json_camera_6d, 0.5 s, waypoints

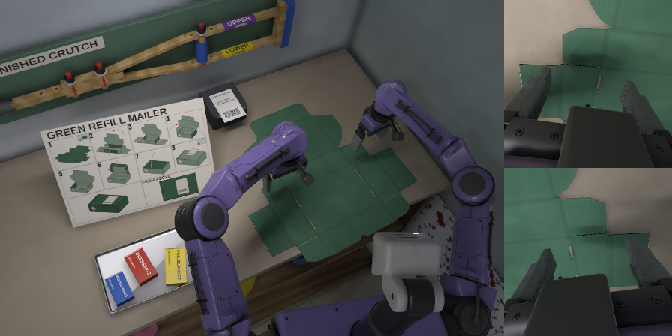R 353 -85 1510, -11 54 84, 83 -41 38, 94. L 89 33 1416, -2 49 87, 90 -36 23, 94. Base. Camera 2110, 7 -51 -85
{"right": {"position": [0.353, -0.085, 1.510], "rotation": [-0.547, -0.736, 0.400, 0.830, -0.412, 0.377], "gripper": 0.094}, "left": {"position": [0.089, 0.033, 1.416], "rotation": [-0.430, -0.789, 0.439, 0.903, -0.365, 0.228], "gripper": 0.094}, "base": [0.000, 0.000, 0.000]}

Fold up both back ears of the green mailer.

{"right": {"position": [0.338, -0.057, 1.577], "rotation": [-0.547, -0.736, 0.399, 0.830, -0.412, 0.377], "gripper": 0.086}, "left": {"position": [0.071, 0.064, 1.481], "rotation": [-0.438, -0.786, 0.437, 0.899, -0.371, 0.234], "gripper": 0.086}, "base": [0.000, 0.000, 0.000]}
